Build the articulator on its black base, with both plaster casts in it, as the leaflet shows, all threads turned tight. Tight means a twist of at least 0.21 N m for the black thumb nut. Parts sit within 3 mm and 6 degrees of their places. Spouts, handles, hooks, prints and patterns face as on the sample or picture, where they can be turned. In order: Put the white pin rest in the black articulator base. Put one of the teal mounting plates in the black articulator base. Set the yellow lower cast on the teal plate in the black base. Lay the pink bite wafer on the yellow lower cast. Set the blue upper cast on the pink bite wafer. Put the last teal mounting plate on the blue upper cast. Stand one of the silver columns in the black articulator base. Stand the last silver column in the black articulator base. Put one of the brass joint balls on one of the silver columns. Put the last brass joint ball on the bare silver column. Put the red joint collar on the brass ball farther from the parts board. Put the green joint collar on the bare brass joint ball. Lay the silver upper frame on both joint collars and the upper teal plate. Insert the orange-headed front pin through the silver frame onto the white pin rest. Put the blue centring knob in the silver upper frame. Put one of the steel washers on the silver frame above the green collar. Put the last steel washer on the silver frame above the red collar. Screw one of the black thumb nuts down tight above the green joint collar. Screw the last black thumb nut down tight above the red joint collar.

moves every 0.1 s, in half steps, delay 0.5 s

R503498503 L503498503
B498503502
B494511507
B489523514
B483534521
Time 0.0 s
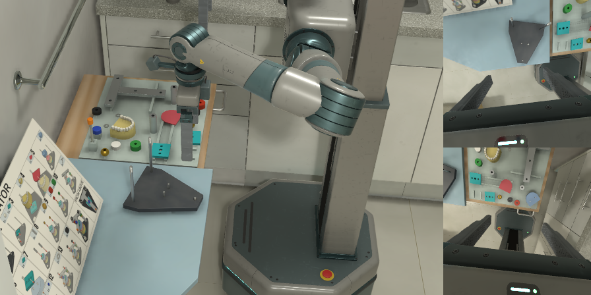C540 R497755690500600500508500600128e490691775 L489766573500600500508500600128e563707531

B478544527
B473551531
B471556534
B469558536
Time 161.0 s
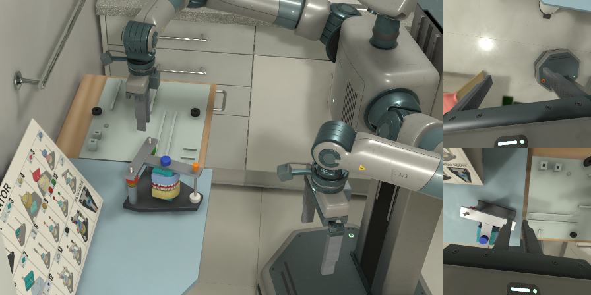C540 R456788615499600500518500598025e488728694 L556766492500600500482500598128e638708471

R433574600500500506500
R437580599
R438580594500500506500
R446578585500500506500
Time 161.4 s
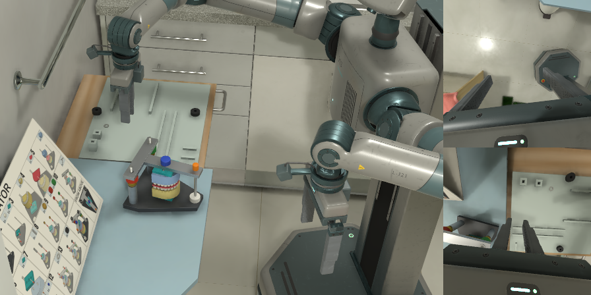C540 R444797633497600501518500598028e489733706 L556766492500600500482500598128e638708470

R455572572
R469558552502500504500
R481544531
R491524516
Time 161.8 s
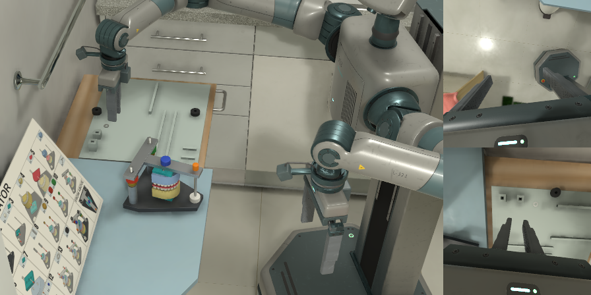C540 R432810650494600501518500598028e490741715 L555766492500600500482500598128e638708470

hold
R500502503
hold
hold
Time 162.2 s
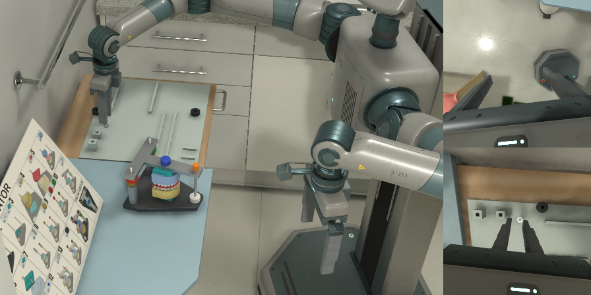C540 R424823663493600501518500598028e491749720 L555766492500600500482500598128e638708470

hold
hold
R503498500
hold
hold
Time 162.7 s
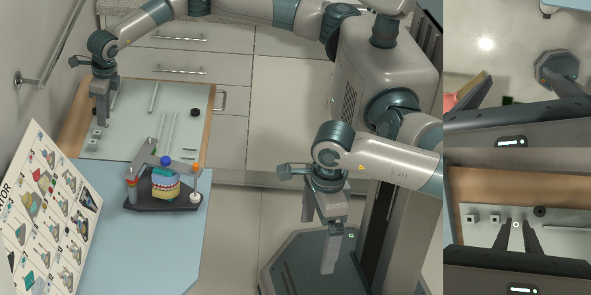C540 R422826664492600502518500598028e491750720 L556766492500600500482500598128e638708470

hold
R502506501
R502516501
R502520501
R502518501
R502512501
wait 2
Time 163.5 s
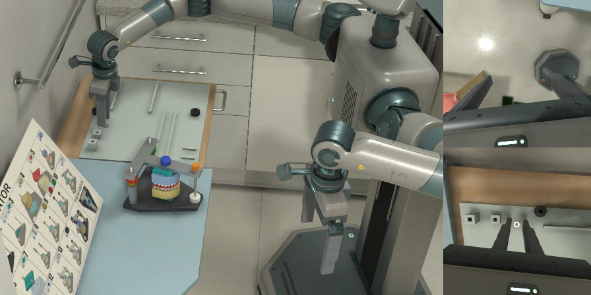C540 R423827664492600502518500598028e491750720 L556766492500600500482500598128e638708470

hold
R502500501500500500472
hold
hold
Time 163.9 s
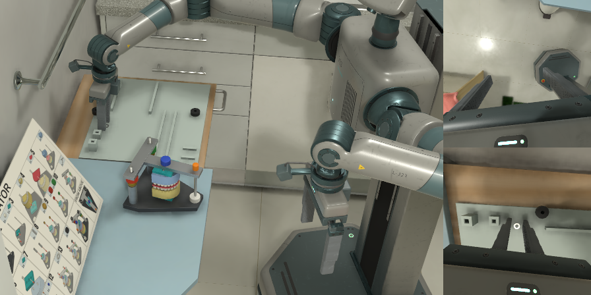C540 R422830664492600502518500598028e491752720 L555766492500600500482500598128e638708470

hold
hold
hold
R504478495
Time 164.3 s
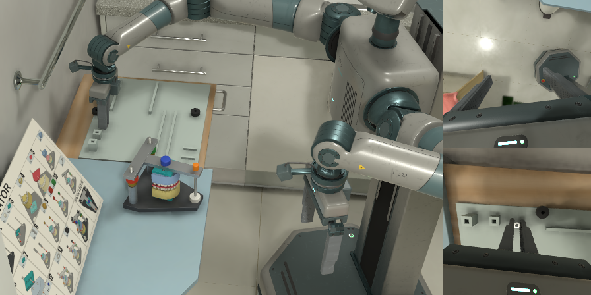C540 R422830664492600502518500598014e491752720 L556766492500600500482500598128e638708470

R507456485
R515428458e496460480
R526416430e490450462
R533412402
R538418391
R540426382
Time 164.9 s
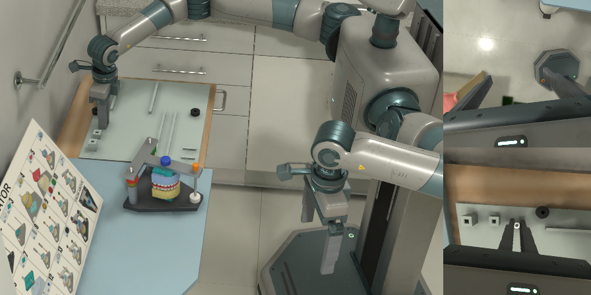C540 R423830664492600502518500598014e491752719 L556766492500600500482500598128e638708470

R542432380
R543436376
R543440376
R544444375
